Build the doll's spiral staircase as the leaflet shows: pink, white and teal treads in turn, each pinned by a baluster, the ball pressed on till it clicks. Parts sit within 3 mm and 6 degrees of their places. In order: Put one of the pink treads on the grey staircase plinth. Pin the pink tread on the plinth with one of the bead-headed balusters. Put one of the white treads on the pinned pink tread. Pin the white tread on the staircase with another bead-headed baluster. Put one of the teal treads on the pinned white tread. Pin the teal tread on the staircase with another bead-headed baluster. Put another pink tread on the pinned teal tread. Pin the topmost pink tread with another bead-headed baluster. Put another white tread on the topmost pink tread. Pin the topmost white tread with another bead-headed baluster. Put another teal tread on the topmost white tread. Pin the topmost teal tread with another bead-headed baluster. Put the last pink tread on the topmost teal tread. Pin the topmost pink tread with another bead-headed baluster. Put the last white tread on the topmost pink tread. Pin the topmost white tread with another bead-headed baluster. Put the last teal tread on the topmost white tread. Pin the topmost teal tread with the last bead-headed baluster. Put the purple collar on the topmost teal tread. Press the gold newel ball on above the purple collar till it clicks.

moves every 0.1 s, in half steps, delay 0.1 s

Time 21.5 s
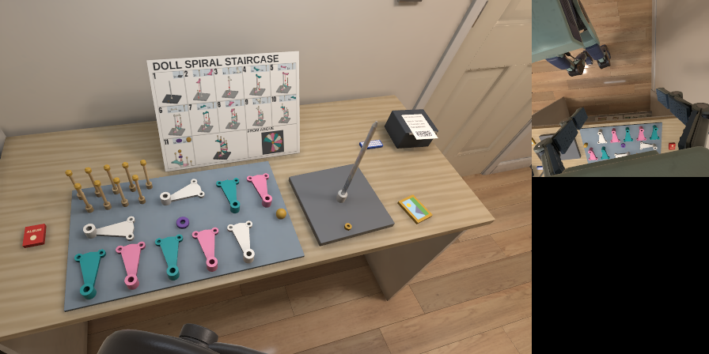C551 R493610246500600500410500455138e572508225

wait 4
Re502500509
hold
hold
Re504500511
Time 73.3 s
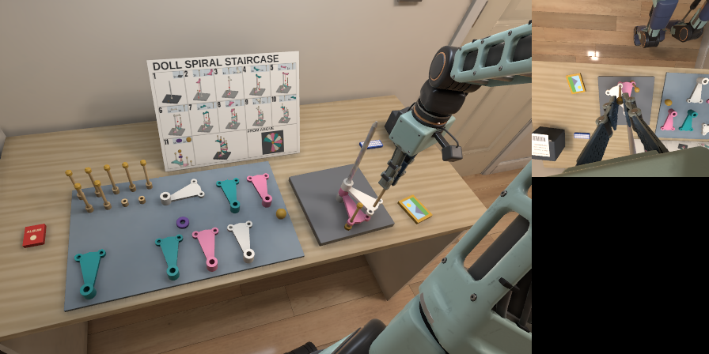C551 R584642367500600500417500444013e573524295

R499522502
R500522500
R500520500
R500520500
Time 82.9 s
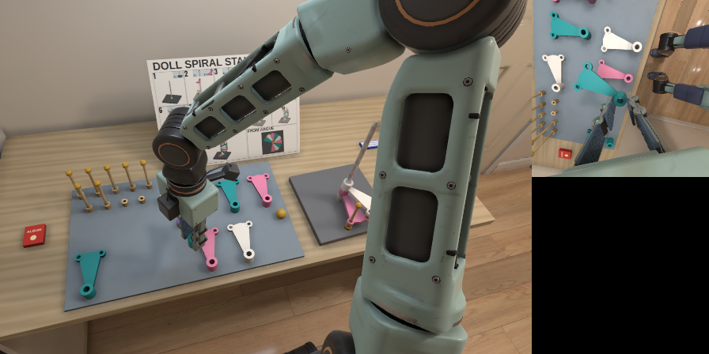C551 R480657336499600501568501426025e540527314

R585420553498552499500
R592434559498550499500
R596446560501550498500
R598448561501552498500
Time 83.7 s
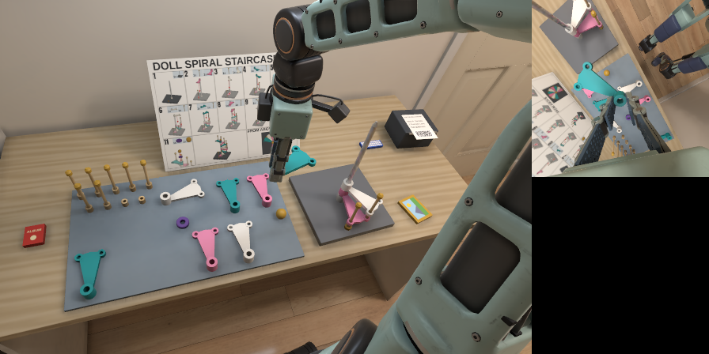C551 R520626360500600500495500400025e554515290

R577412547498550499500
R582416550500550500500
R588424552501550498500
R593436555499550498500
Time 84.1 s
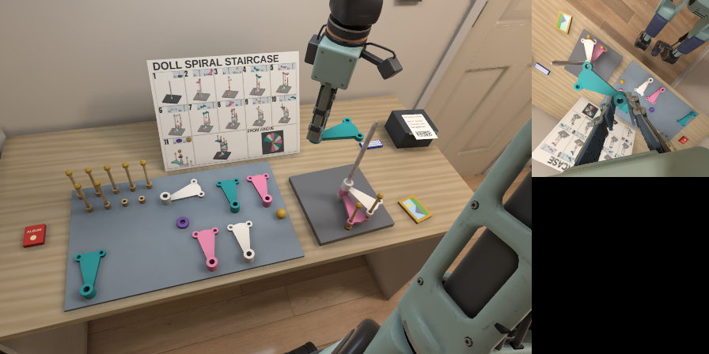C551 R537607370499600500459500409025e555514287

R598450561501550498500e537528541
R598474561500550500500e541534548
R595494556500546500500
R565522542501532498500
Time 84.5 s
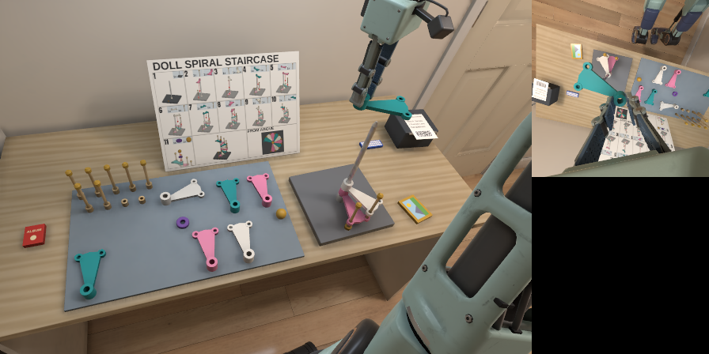C551 R559596382499600500427499431025e562520295

R537540524501518496500
R516536510
R505522503
R500510500500500500500
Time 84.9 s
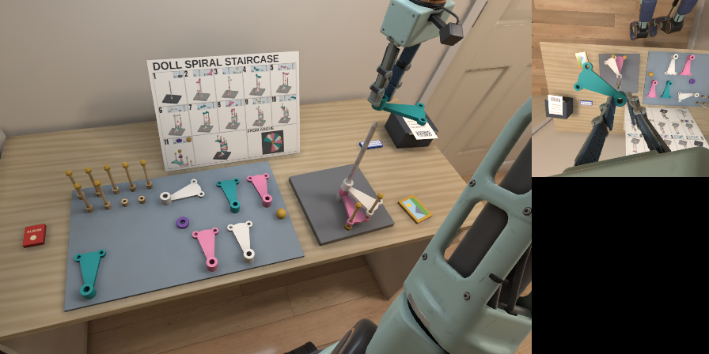C551 R569602388500600500417500444025e566524301

R498502499
hold
R500500500
hold
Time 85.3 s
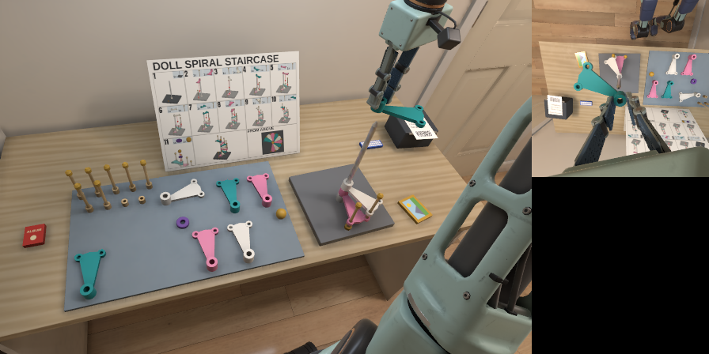C551 R569603388500600500417500444025e566525302

hold
R504510493
R510518486500502500500
R509524488
R506528491
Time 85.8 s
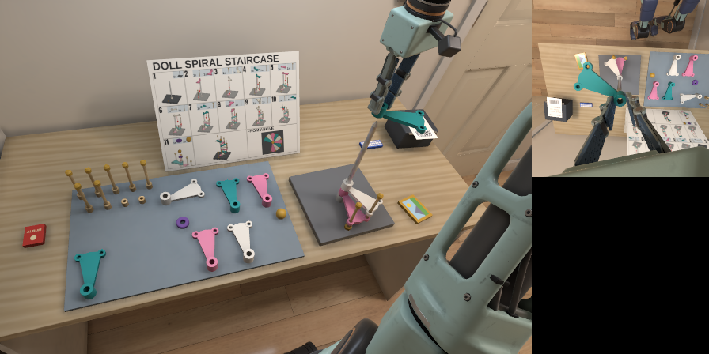C551 R570606387500600500417500445025e566524300

R503532497
R501534498502500501500
R500542500505500503500
R502552499511500507500
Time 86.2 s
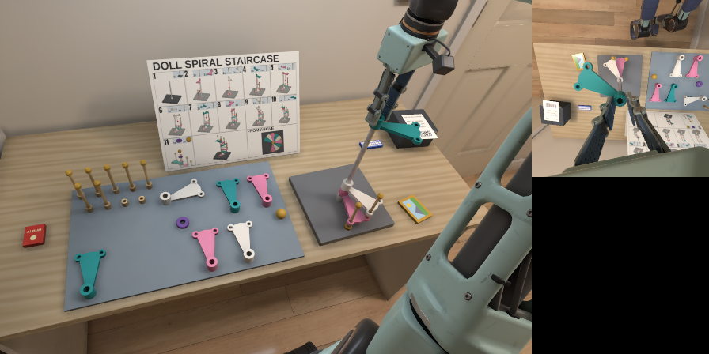C551 R570613386500600501417500445025e567524300

R502564499521500514500e530498471
R501572496528500520500
R503574497532500521500
R503576497532500521500
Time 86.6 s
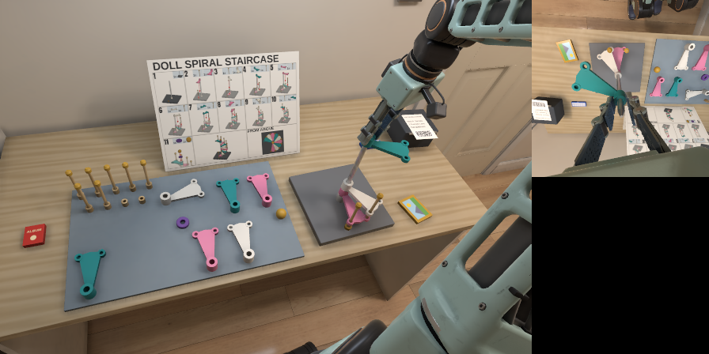C551 R571628385489598517417500445025e573524295

R503576497530500520500
R503576497526500519500
R501580498516500510500
R500580500505500503500
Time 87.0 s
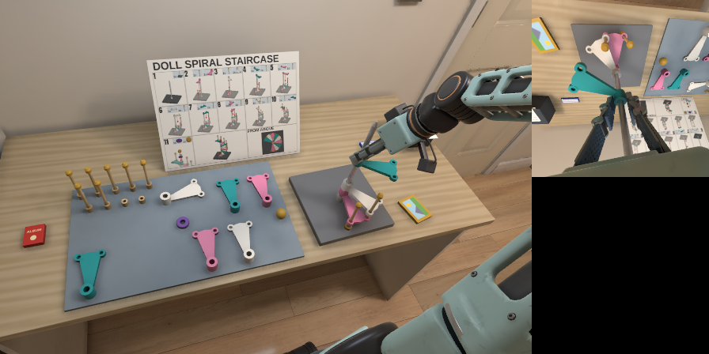C551 R572644385476590536417500444025e587530289

R500572500
R500558500
R500538500
R500520500
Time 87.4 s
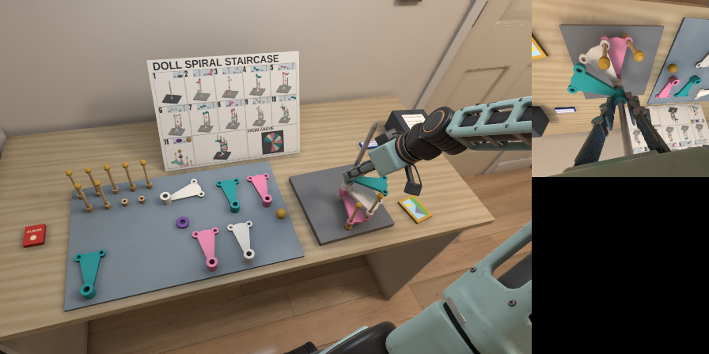C551 R572660385474589538417500444025e594538294

R500508500
hold
hold
R500500500500500500515
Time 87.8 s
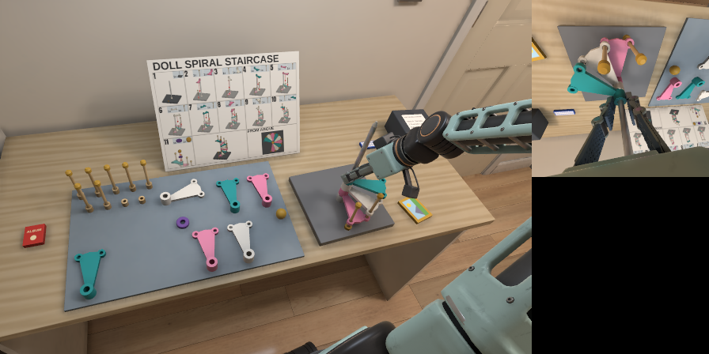C551 R572662385475589538417500444025e594539295

hold
hold
hold
hold
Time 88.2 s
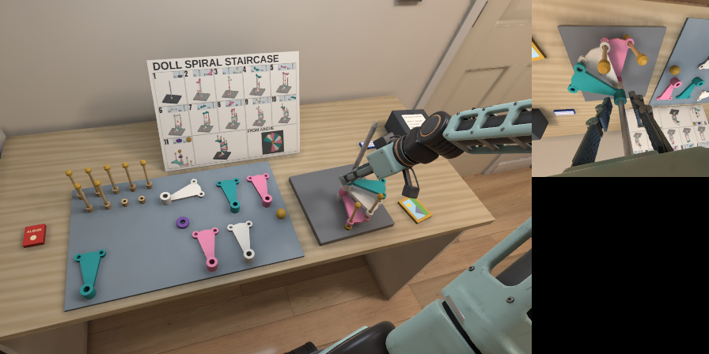C551 R572662385475589538417500444040e594539295

hold
R501494496
R504482493
R510460484
R520434472
R511418457497498497490
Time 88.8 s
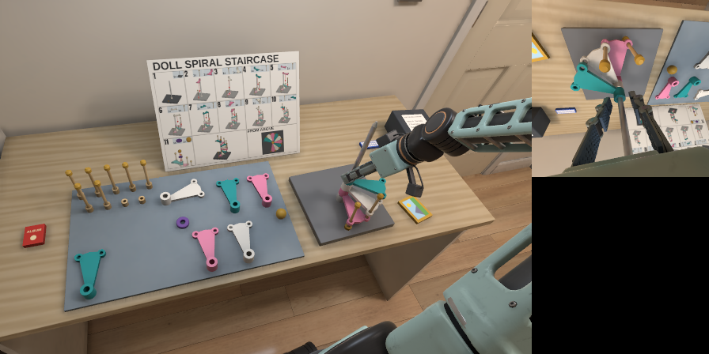C551 R573658383475589538417500445040e593537292

R488416445491496496500
R451432442484492490500
R417460439479490486500e408440488
R391486444475488483500e408456511
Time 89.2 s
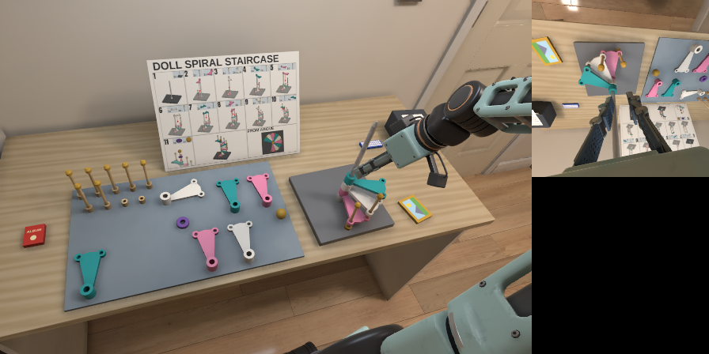C551 R570640372478592532418501442030e582523280

R383502451476486481500
R379510464477486484500
R374512477481486487500
R373512494485486488500
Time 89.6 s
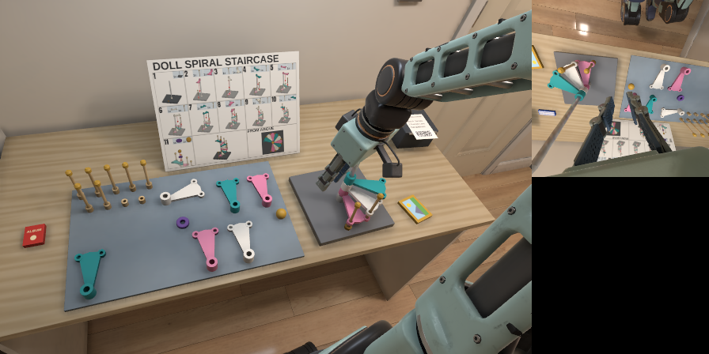C551 R545640362489598514424501435030e563516285

R375512504488486491500
R375512511491486494500e467526572
R374512515493486494500e462530573
R374512517495488495500e452534572
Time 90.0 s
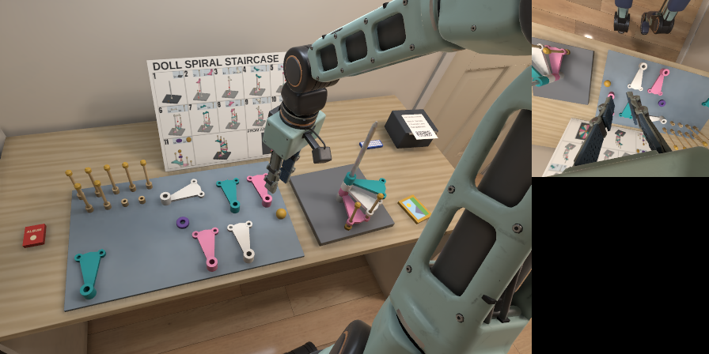C551 R520642362496600504430500428030e553519299

R373512518497488497500
R375512519499486498500
R375512519500486500500
R376512517500488500500
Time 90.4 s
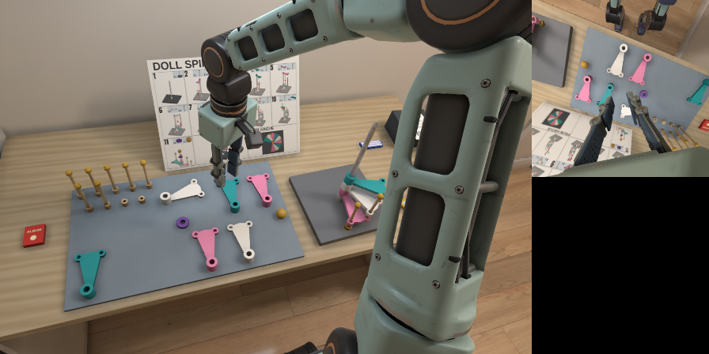C551 R489645366500600500439500421030e540527314

R374512517500488500500
R372512514501486502500e427552541
R378512509501486502500e427554533
R377512505502488501500e419556524
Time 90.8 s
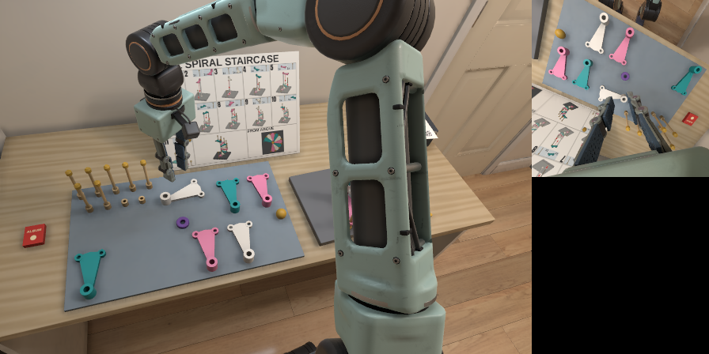C551 R461647370501600499447500415030e524539325

R373512502502488501500
R376514499501488502500
R385516499503488503500
R403520499503490503500
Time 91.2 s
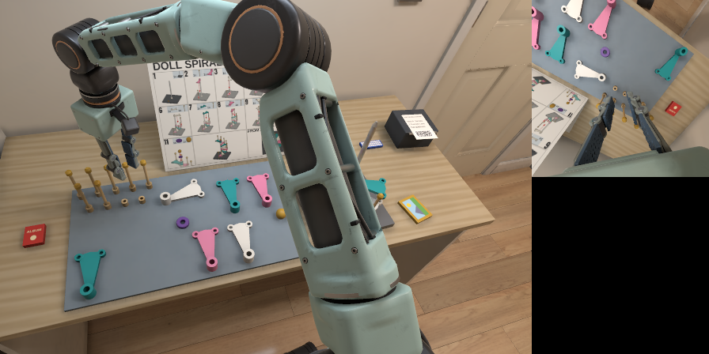C551 R433650371501600499455499411030e504552329

R432524499502492501500
R465522501
R485518500
R498510501501500502500
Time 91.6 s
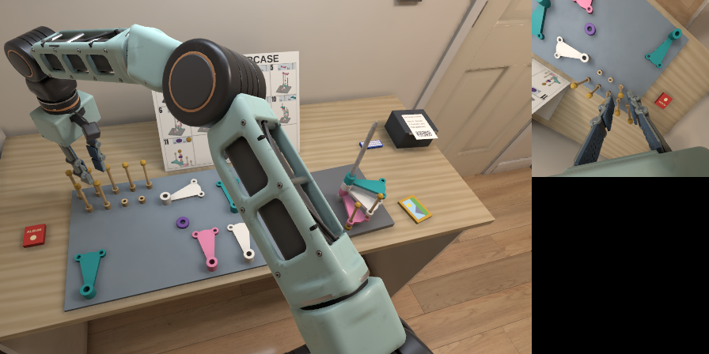C551 R418654370501600499460500408030e490564328

hold
hold
R500500500
hold
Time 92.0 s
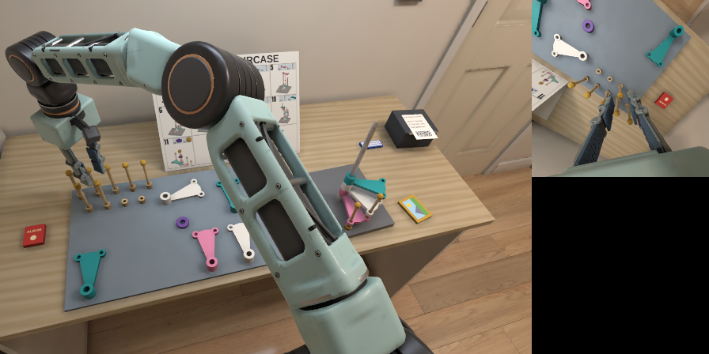C551 R417656370500600500460500408030e490564328

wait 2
R500510500
R500522500
R500534500
R500536500
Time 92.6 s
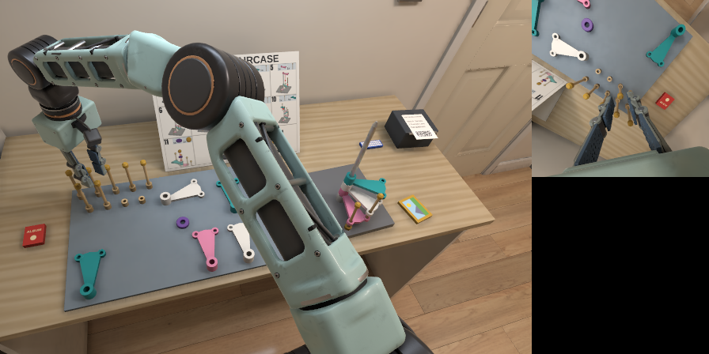C551 R417658370500600500460500408030e490565328

R500528500
R500516500
R500506500
hold
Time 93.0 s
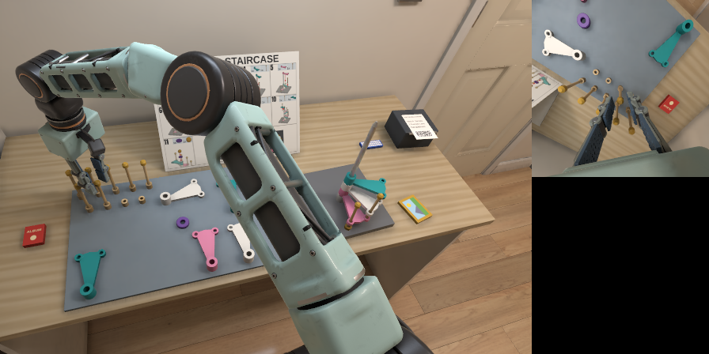C551 R417664370500600500460500408030e489568329

hold
R500500500500500500479
hold
hold
hold
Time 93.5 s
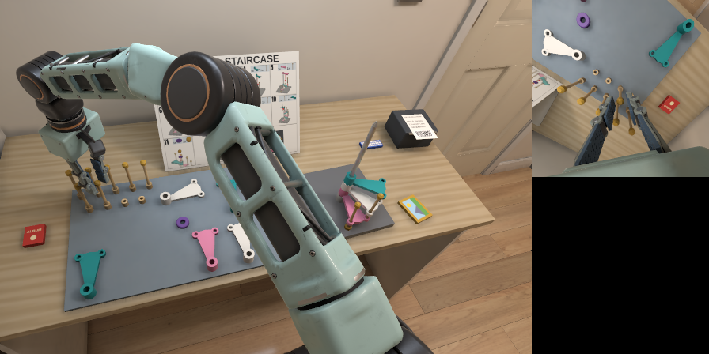C551 R417665370500600500460500408022e489568329

hold
hold
R500498500500500500496
hold
R500500500
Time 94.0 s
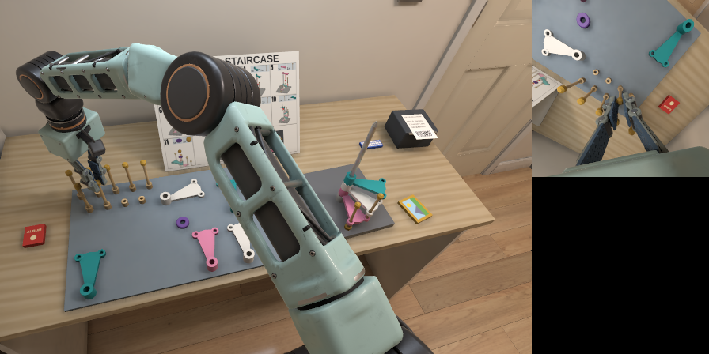C551 R417664370500600500460500408013e489568329

hold
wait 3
R500486500
R500470500
R506442500e517474498
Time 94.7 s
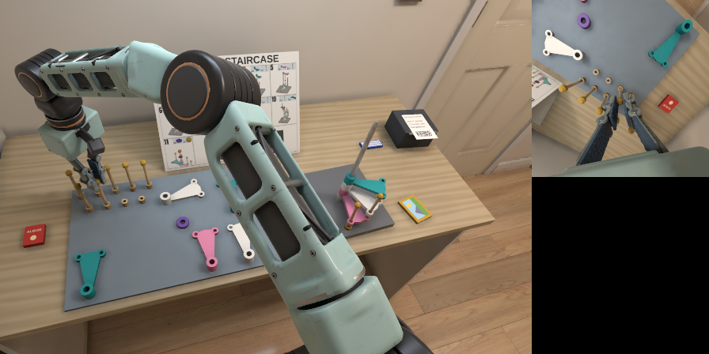C551 R417662370500600500460500408013e489568329

R518422501
R548412504
R578418504
R604440505
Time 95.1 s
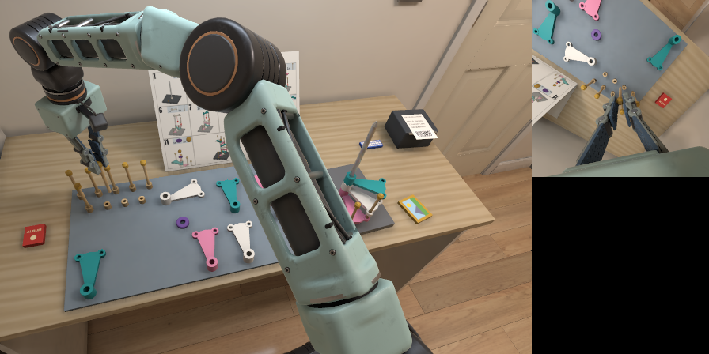C551 R424646371500600501460501408013e496558328

R619464504498502499500
R624480499
R627484498e596446482
R623484495e591454476
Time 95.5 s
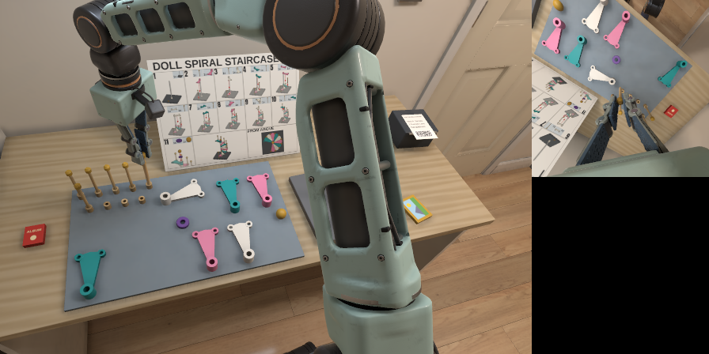C551 R450638371499600501460501408013e516541325

R624486491
R623486489498502499500
R625484487
R625484487
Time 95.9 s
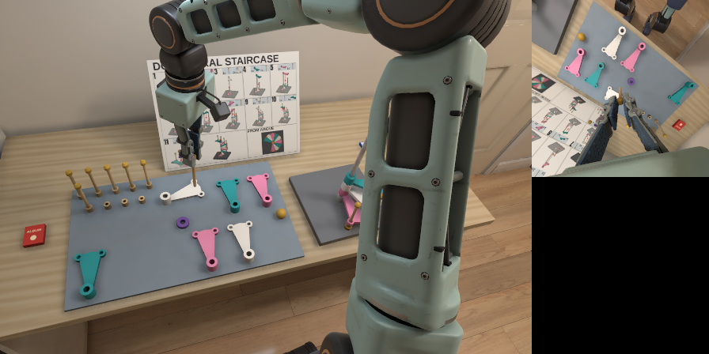C551 R478635369499600501459501409013e535530317

R623486487
R623486487499502498500e555472446
R621486486
R621486486
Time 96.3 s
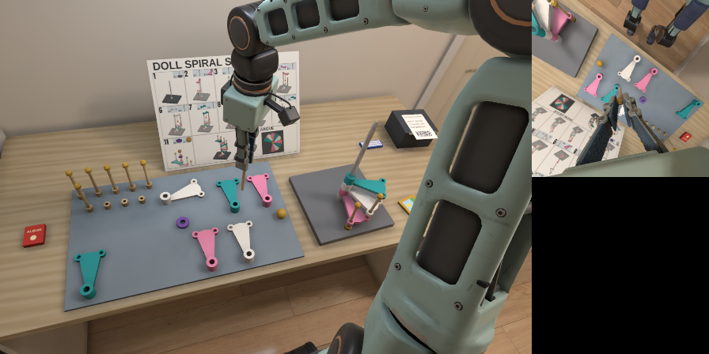C551 R505632366500600501458501409013e549521304

R625486487498502499500
R625484489
R622486491
R621486495
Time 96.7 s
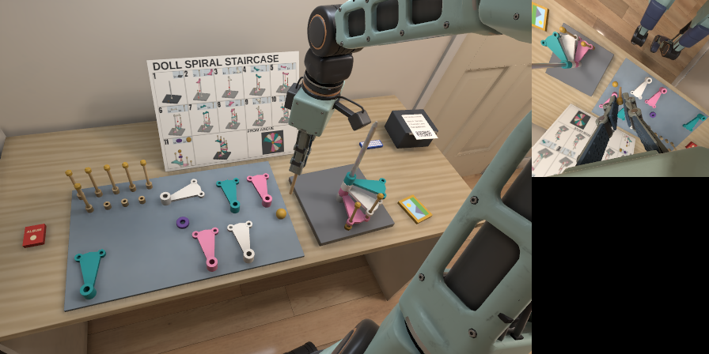C551 R532629363499600501458500409013e557516291

R624486501e533500476
R623486514499502498500e542508490
R622488524e545516501
R617490535e550524515
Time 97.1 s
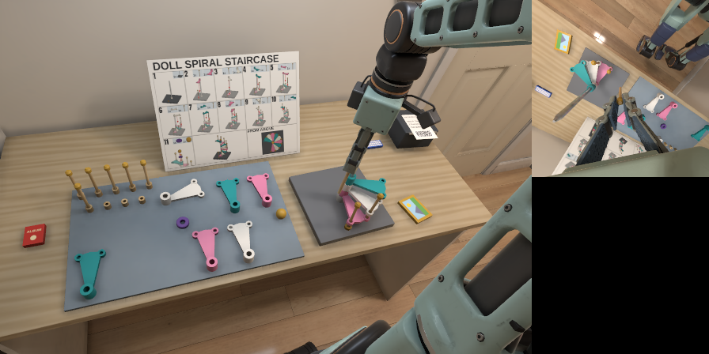C551 R560625364499600500457499410013e564516285

R614496544e554532524
R609512549e555542533
R594530543502502499500e551546534
R564544531e540538529
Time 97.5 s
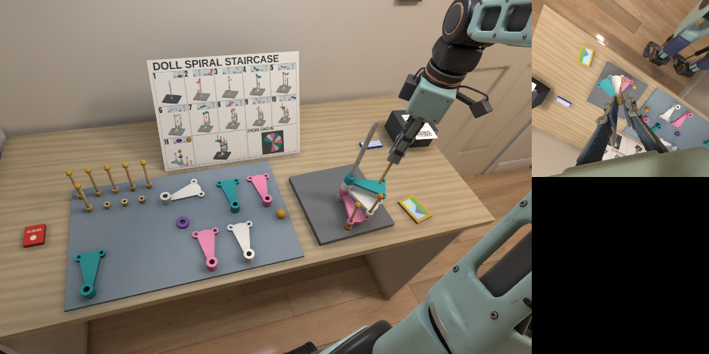C551 R582625371499600499457499410013e577524291

R531550516
R509538506
R502522501
R500508500
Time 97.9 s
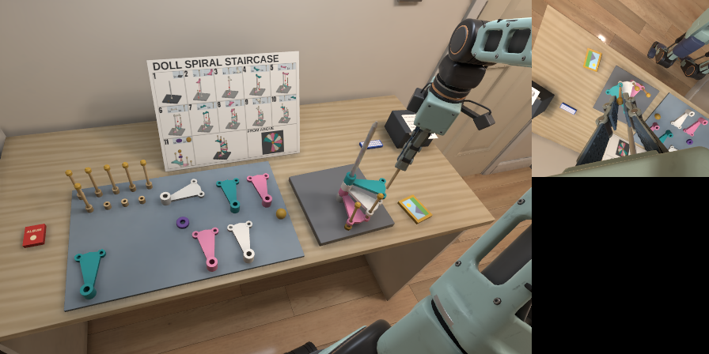C551 R591635376500600500456500410013e583531296

hold
hold
hold
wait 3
R500508500
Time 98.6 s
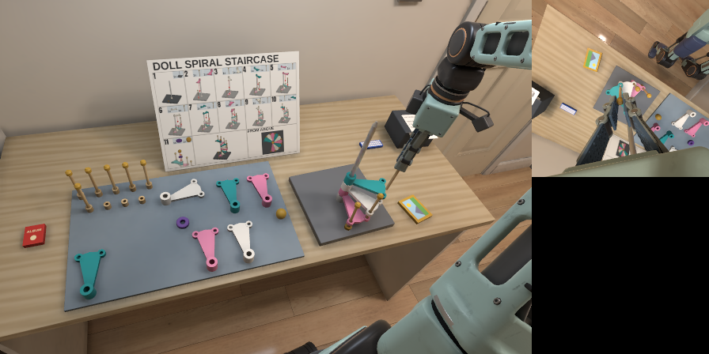C551 R591636376500600500456500410013e583531296

R500518500
R500522500
R500522500
R501520498
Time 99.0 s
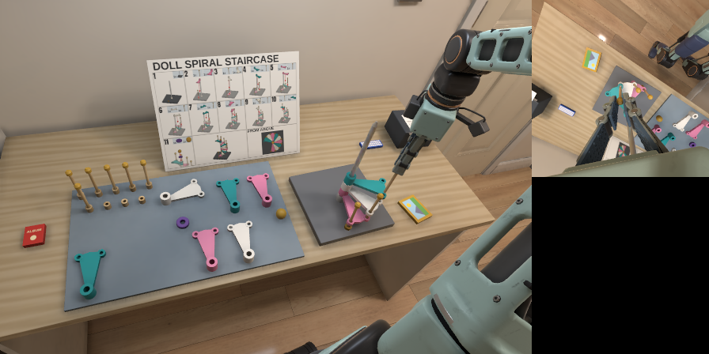C551 R592639376500600500456500410013e584532297

R500520500
R500522500
R500524500
R501522498
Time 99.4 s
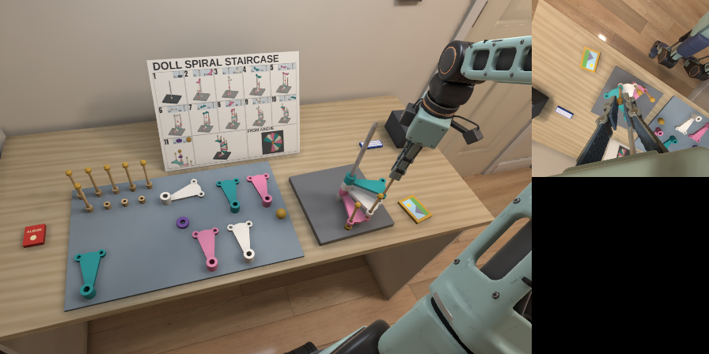C551 R592644376500600500456500410013e585533298

R501520498
R500516500
R500512500
R500506500
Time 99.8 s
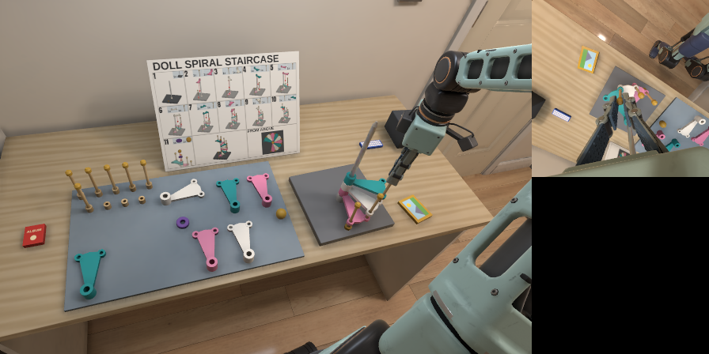C551 R592648376500600500456500410013e586535300

hold
hold
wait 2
R500500500500500500515
hold
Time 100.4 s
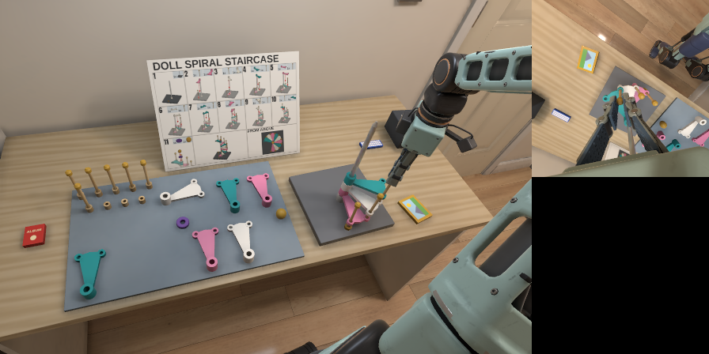C551 R592649376500600500456500410013e586535300

hold
hold
R499492502
R499480502
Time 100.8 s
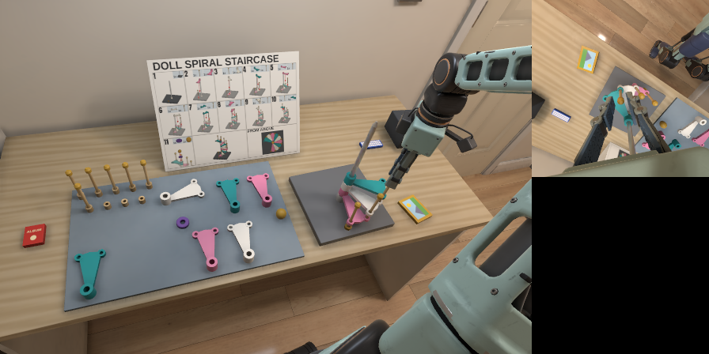C551 R592649376500600500456500410028e586535300

R489462493500502500514
R470442480500506500500
R446438463500512500500
R416452449498516499500e446446455
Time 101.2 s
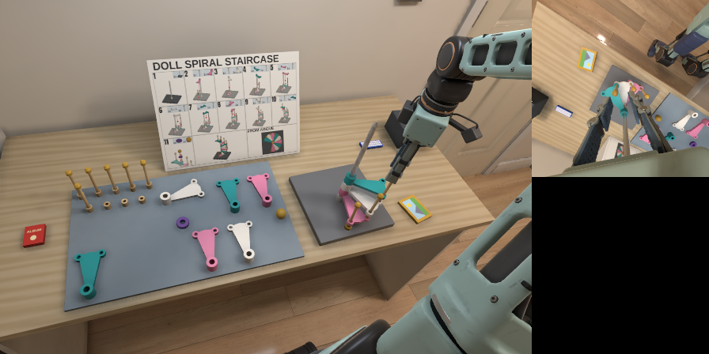C551 R587639373500600501453501412041e582530296

R396474448498520501500e441452464
R386500460498524501500e444466485
R381524479498524501500e454484511
R383542496498522501500e466502535
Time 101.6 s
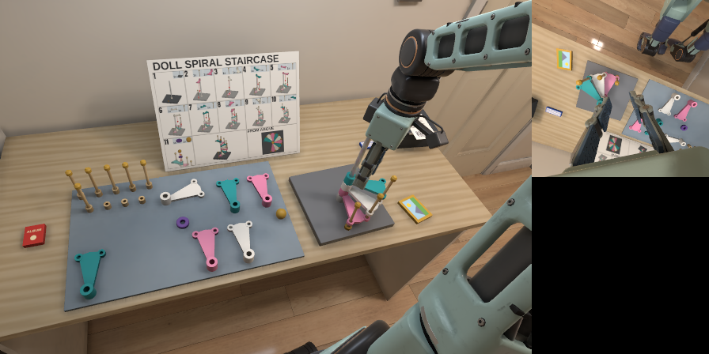C551 R564635363501600501439501421042e569520289

R386552509499520502500e474514553
R392560519499520502500
R399568529499522502500
R412578543500522500500
